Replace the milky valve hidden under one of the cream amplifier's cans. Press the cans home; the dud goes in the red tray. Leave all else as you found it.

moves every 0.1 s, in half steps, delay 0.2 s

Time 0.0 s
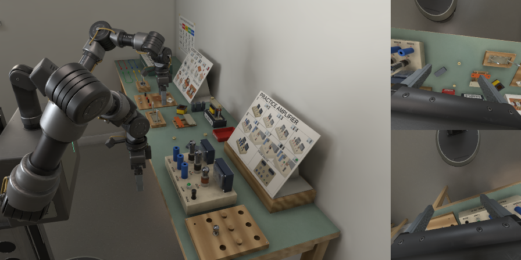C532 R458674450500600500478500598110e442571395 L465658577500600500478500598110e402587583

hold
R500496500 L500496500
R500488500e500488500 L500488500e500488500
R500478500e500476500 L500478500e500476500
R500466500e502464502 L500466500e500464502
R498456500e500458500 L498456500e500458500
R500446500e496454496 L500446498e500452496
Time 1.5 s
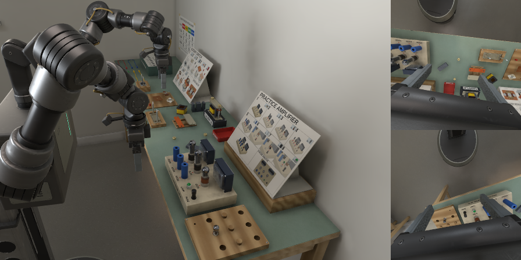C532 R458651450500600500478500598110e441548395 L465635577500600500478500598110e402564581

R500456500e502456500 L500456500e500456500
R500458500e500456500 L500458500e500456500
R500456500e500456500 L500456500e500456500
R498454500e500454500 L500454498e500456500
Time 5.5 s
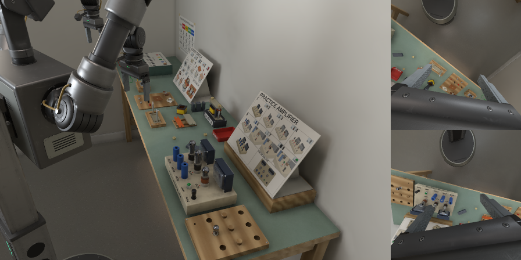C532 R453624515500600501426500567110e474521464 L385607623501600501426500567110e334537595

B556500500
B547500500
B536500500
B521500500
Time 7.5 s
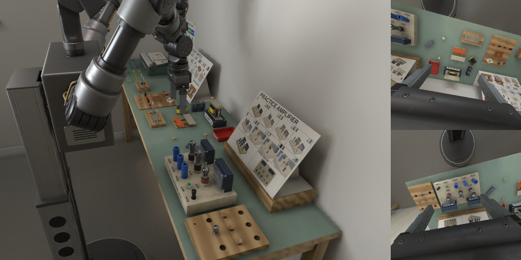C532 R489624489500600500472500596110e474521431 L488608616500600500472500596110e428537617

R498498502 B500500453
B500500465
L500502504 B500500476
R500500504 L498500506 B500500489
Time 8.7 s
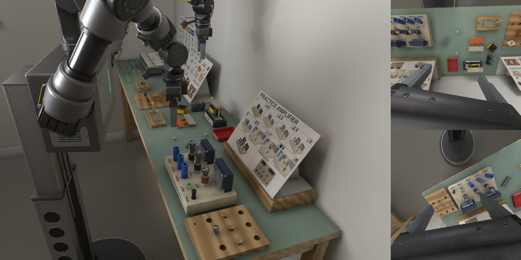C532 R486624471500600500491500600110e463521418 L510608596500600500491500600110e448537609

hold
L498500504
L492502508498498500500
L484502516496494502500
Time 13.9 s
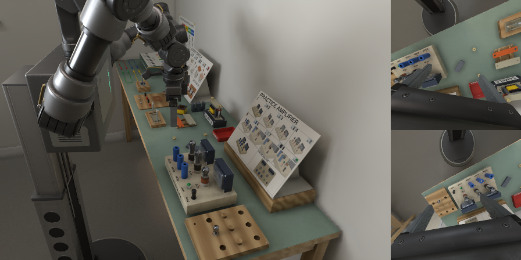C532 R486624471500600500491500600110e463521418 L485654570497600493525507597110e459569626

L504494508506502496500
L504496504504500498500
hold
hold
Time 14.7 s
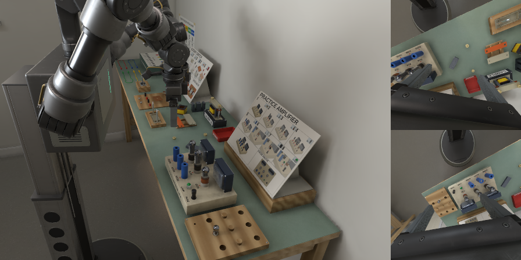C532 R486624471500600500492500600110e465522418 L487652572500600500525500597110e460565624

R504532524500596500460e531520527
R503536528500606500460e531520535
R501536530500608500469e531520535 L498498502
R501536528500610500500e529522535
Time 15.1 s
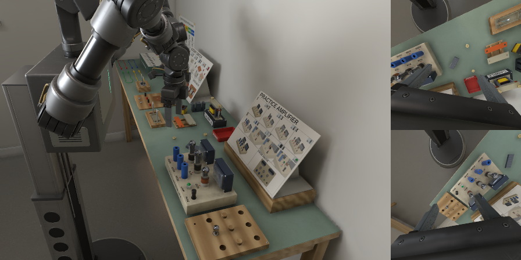C532 R487630475500600500546500589070e472526423 L487652572500600500525500597110e460565624

R503536526500610500500e529524533
R503536526500608500500e529524533
R503536528500608498500e529526533
R501536528500610498500e527528533
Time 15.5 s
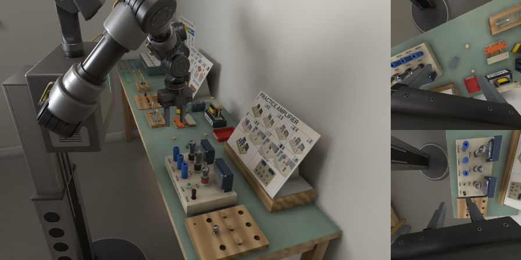C532 R487637481500600500595501532046e478531430 L487652572500600500525500597110e459565624

R501536528502608498500e525528531 L500500500
R503536528502608500500e525528531
R503536526500608500500
R503536526500610500500
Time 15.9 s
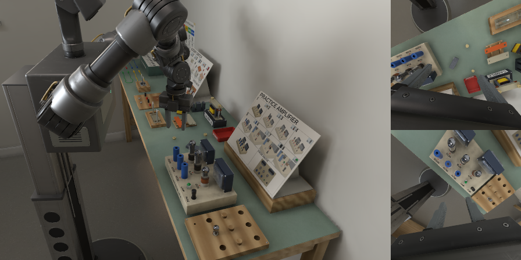C532 R488645487500600500591500458046e483537437 L487652572500600500525500597110e459565624

R503536528500608500500
R503536528500610500500e521534530
R503536526500608500500e517532532
R501536528500610498500
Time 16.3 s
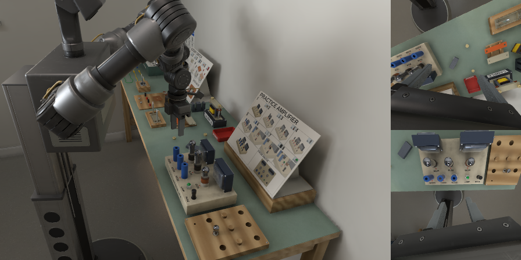C532 R489652492500600500536500407046e489544443 L487652572500600500525500597110e459565624

R501534528500608498500
R501534526500608500500
R504534524502610500500e520540522
R504534522500610500500e518538522
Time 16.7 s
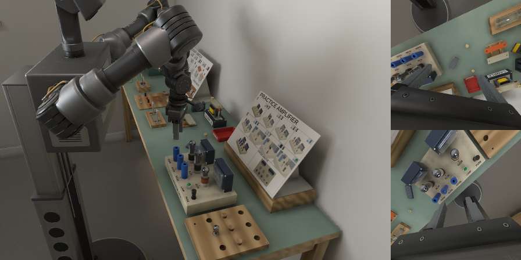C532 R489659498500600500462500408046e493552449 L487652572500600500525500597110e459565624

R504532522500610500500e516538520
R502532522500610500500e518542518
R502528520500608498500e516540514
R502528516500608498500e516540512
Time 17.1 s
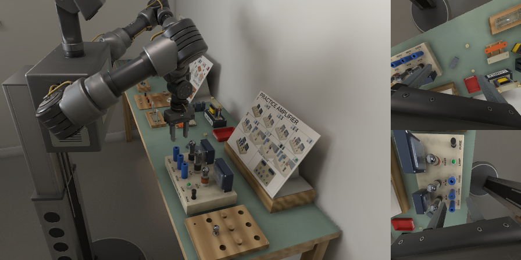C532 R490666503500600500408500461046e496560453 L487652572500600500525500597110e459565624

R502532516500604500500e514542514
R502548522502578500500
R503564528500546500500
R502566520500520500500
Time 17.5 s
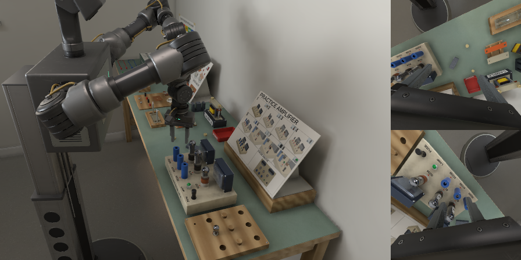C532 R490673506500600500405500532046e499570457 L487652572500600500525500597110e459565624

R502554510
R500532502
hold
hold
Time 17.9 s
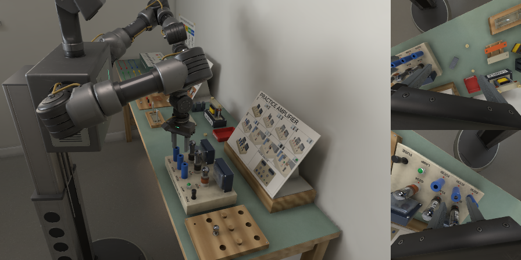C532 R491685510500600500411500545046e501579461 L487652573500600500525500597110e459565624

hold
hold
R502514500
R502532500
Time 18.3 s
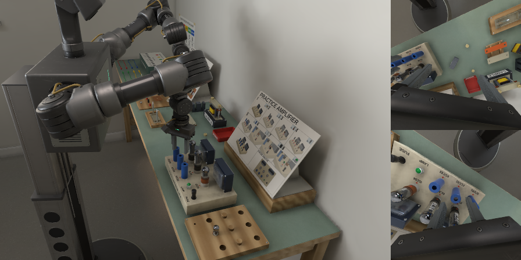C532 R490685510500600500411500545046e501579461 L487652572500600500525500597110e459565624

R500546500e510552502
R500550500e510560502
R500546500
R500536500e506538498
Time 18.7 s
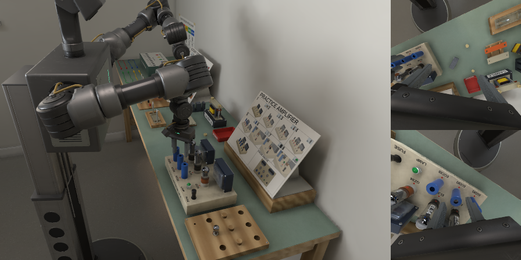C532 R491692510500600500411500545046e503588462 L487652572500600500525500597110e459565624

R500518500e504524496
hold
R500500500
R498500500500500500460
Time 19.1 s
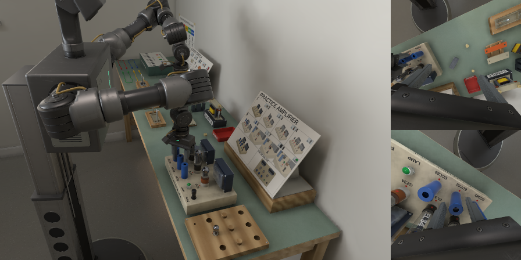C532 R491698510500600500411500545046e503593461 L487652572500600500525500597110e459565624

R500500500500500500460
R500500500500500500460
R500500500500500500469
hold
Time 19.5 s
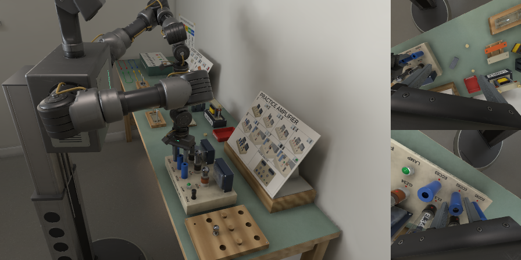C532 R491698510500600500411500545028e503594461 L487652572500600500525500597110e459565624

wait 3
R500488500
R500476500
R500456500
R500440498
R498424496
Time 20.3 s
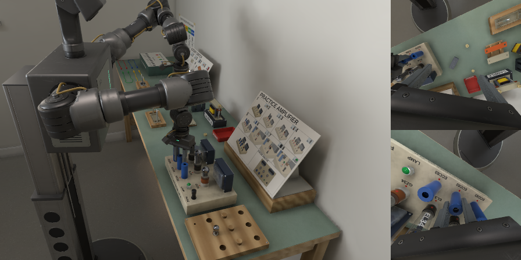C532 R491696510500600500411500545028e503590461 L487652572499600500525500597110e459565624

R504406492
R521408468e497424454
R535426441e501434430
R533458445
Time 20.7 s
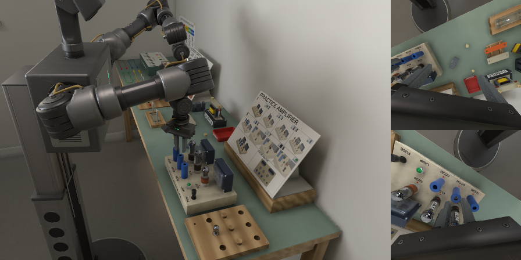C532 R491679509500600500411500545010e503578455 L487652572500600500525500597110e459565624

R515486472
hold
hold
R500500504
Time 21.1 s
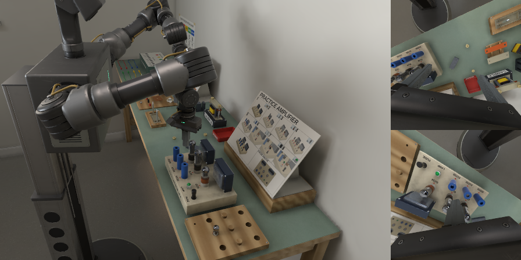C532 R496672500500600500411500545000e503573447 L487652572500600500525500597110e459565624

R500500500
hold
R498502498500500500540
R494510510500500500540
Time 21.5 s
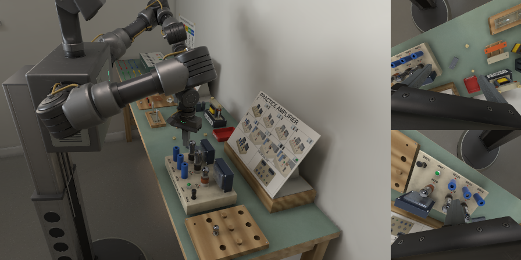C532 R496672501500600500411500545000e503573447 L487652573500600500525500597110e459565624

R488520522500500500540
R483528528500500500540
R481532528500500500533
R481534526
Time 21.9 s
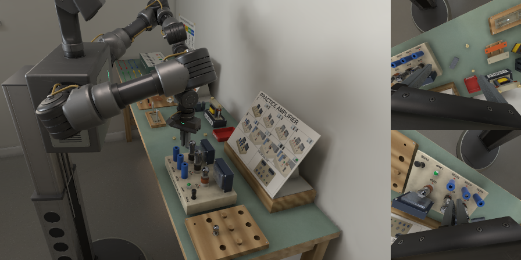C532 R495675503500600500411500545020e503576451 L487652572500600500525500597110e459565624

R484534524
R488542518
R492550514
R496560508
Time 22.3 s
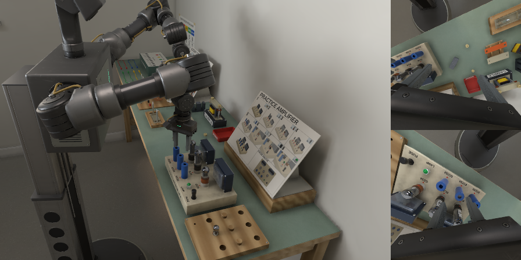C532 R491682509500600500411500545046e503582458 L487652572500600500525500597110e459565624

R498564502e502546516
R500560498e502538510
R500548498
R498526500
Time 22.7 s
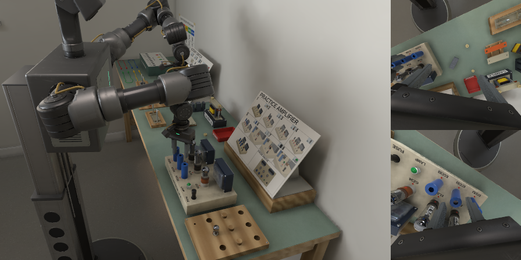C532 R491694510500600500411500545046e503591461 L487652572500600500525500597110e459565624

R500510500
hold
R500500500500500500460
R500500500500500500460
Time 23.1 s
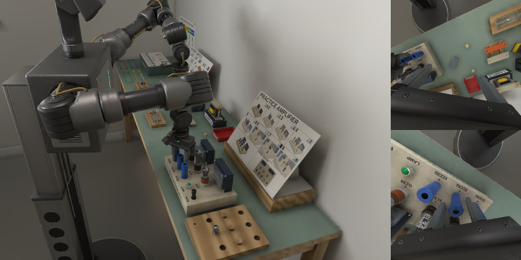C532 R491699510500600500411500545046e503594461 L487652572500600500525500597110e459565624

R500500500500500500460
R500498498500500500468
hold
hold
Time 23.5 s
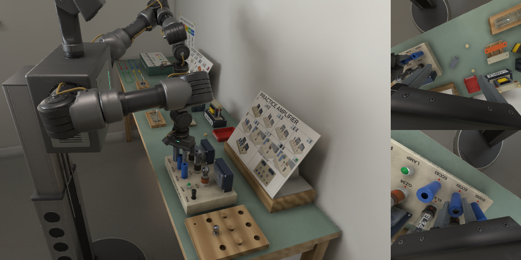C532 R491699510500600500411500545028e503594461 L487652572500600500525500597110e459565624

R500500500
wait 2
R500490500 L500500500500500500460
R500476500 L500500500500500500460
R500460498 L500500500500500500460
R500448498 L498500500500500500460
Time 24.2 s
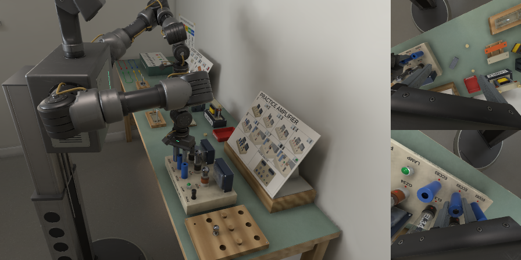C532 R491698510500600500411500545027e503593461 L487652572500600500525500597109e459565624

R498426498 L498498498500500500460
R504408492e492424478 L500498498500500500466
R519408466500500500500
R535426441 L500500500
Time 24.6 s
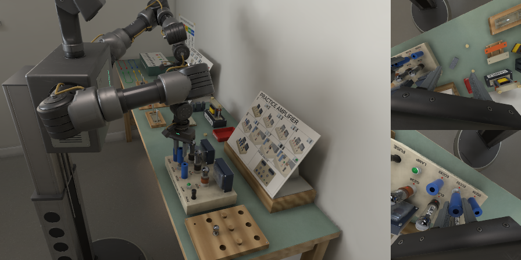C532 R491685510500600500411500545027e503582458 L487652572500600500525500597051e459565624

R550454417
R558476407 L500502494
R562492403 L500508478500504500500e514490480
R562498405 L503514458500508500500e529480461
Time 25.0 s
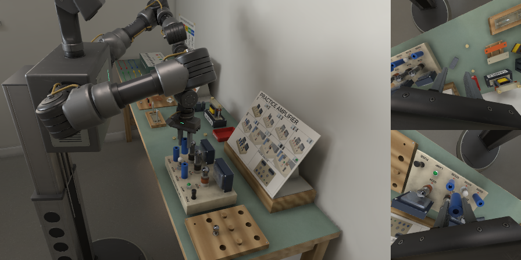C532 R498672497500600500411500545027e504573441 L487652572500600500525500597039e459565624

R560500403 L503524434500512500500e551484439
R560500401 L504530414500514500500e566498427
R562500401 L504536402500516500500e574510415
R562502401 L506538398500518500500e574520409
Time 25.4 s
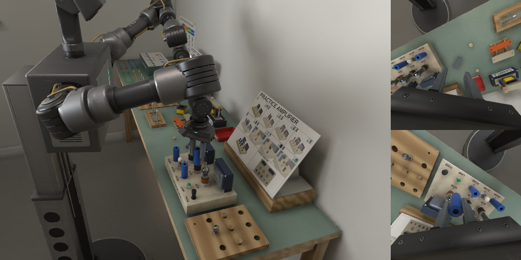C532 R511671478500600500411500545027e505572422 L487656563500600500531500595039e469563613

R560500405 L506536400500520500500e570530409
R560500407 L504536402498522498500e562534407
R558506407 L504536404498520498500e552528405
R558516407e491528442 L504538402498518500500
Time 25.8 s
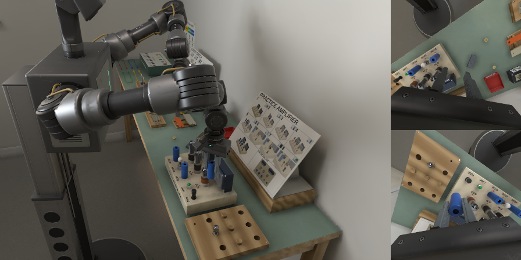C532 R524672458499600500411499545027e503572406 L489663542499600501543500590039e483568594

R554538413 L506540402500518500500
R548562427e503562460 L506544406500516500500
R533584447e509576474 L506554416500514500500
R521594468 L503562430498510498500
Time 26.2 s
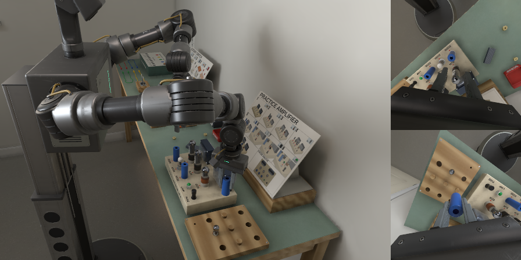C532 R535677440499600500411499545027e502581396 L490671522500600500555500583039e492575573

R508582488 L501558458
R502560498 L500546484
R498530504 L500526500
L498510504
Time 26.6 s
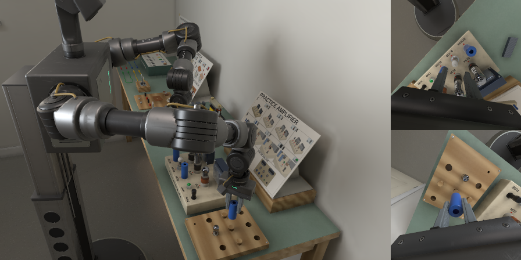C532 R540694434499600500411499545027e504594396 L491683510500600500560500580039e496584562

L498500502500500500500
hold
hold
R502516502 L500516500
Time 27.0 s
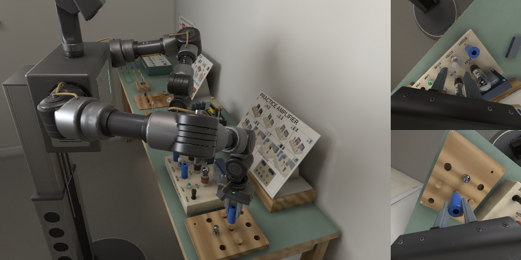C532 R539697434500600500411500545027e504594396 L490685510500600500560500580039e496586563

R504532504 L500536500
R504546504 L500552500
R504546502 L502556500e504542486
R500536500 L500550500
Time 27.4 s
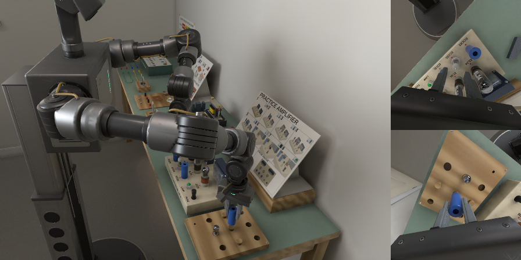C532 R540701435500600500411500545027e505598397 L490690510500600500560500580039e497591562

R500522500 L498538498500500500500
R498510500 L498520500
hold
hold
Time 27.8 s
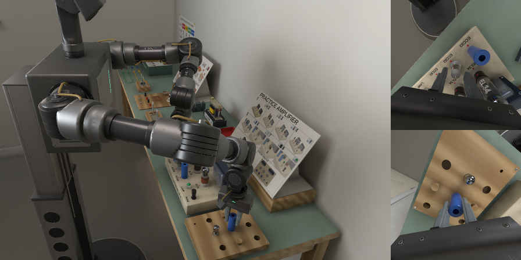C532 R540708435500600500411500545027e505603398 L491699510500600500560500580039e498597560

L500500500500500500461
hold
hold
hold
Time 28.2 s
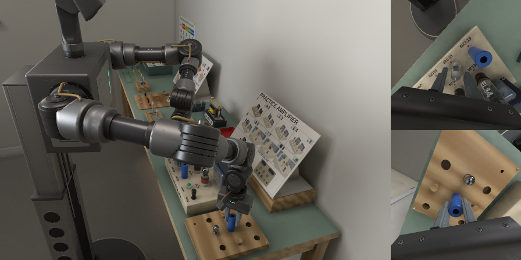C532 R540708435500600500411500545027e505603398 L491700510500600500560500580035e498597560

hold
hold
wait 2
R500498500500500500518 L498488500
L498472500
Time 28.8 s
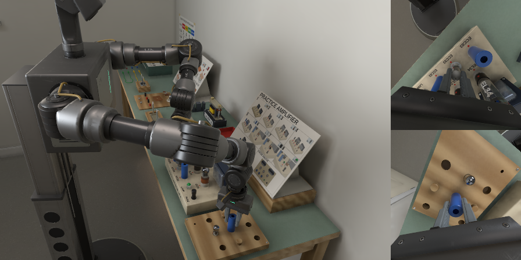C532 R540708435500600500411500545027e505603398 L491700510500600500560500580020e498597560

L500448500
L500428502
L502406506e488420518
R500498500 L506394512e481410526
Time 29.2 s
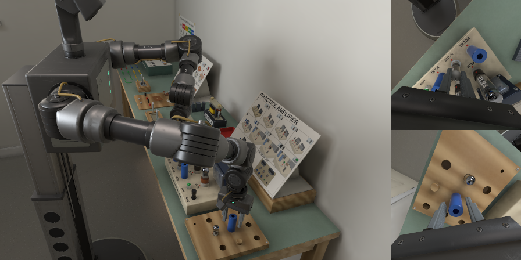C532 R540708435500600500411500545045e505602398 L491690510500600500560500580020e497590562

R498480500 L517396530e475412541
R496458500500500498493 L527406551
R490440498500504498500e492452484 L538430575
R478440496500510500500 L546456589
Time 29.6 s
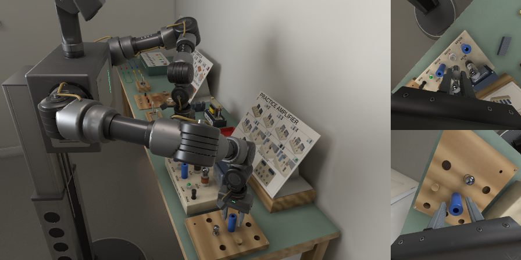C532 R540704434500600500411500545045e505600397 L494670515500600500560500580020e492572570

R464458489500520502500 L554478601
R454484485500528502500 L556494603
R452502483500532500500 L556500601
R456510483500532500500 L556500599
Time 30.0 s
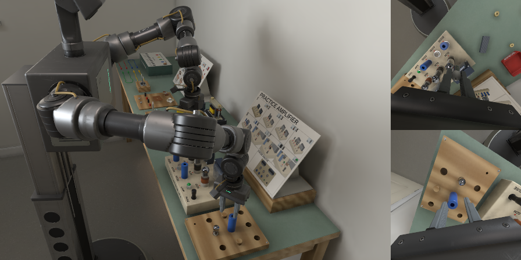C532 R533695433500600500417500556038e502593391 L504664535500600500560501580020e487569588

R466520487500520500500 L556500599e471500559
R478528494 L554500601e473500549
R488522498 L556500603e477502542
L556500601
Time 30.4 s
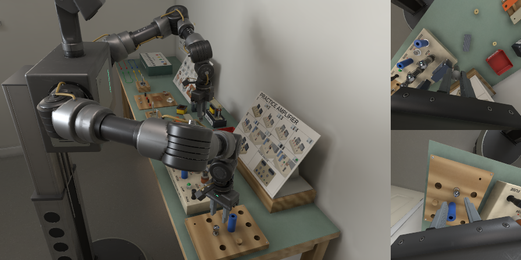C532 R526699430501600500426501567038e500597386 L515664555500600500560500580020e481570601

L556500603
L554500601
L554504601
L552512599
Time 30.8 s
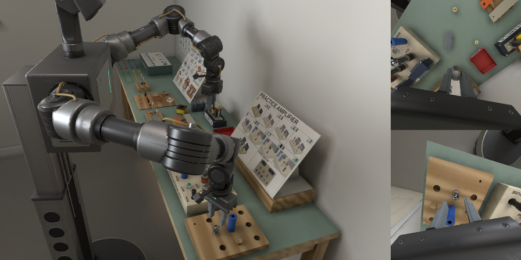C532 R526700430501600500426500567038e500597385 L526664576500600500560501580020e478572607

L550530595
L546552583e518556500
L535580561e522580500
L523600542
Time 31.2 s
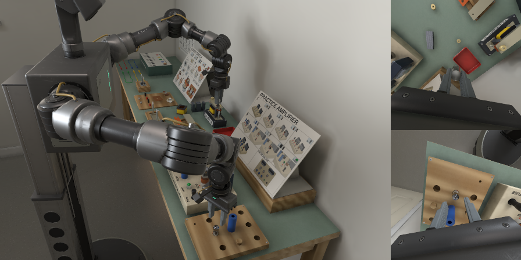C532 R526700430501600500426500567038e500597385 L536669596499600500560501580020e479579608

L512610522
L506610506e514586494
L500590496
L498564498
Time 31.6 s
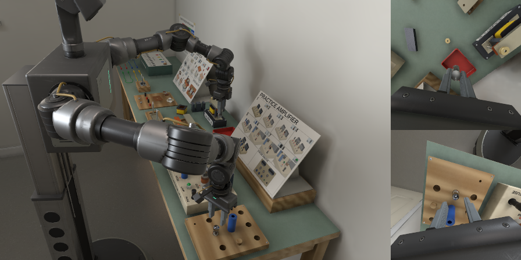C532 R526700430500600500426500567038e500597385 L539690602499600500560500580020e483596607

L500532498
hold
hold
hold
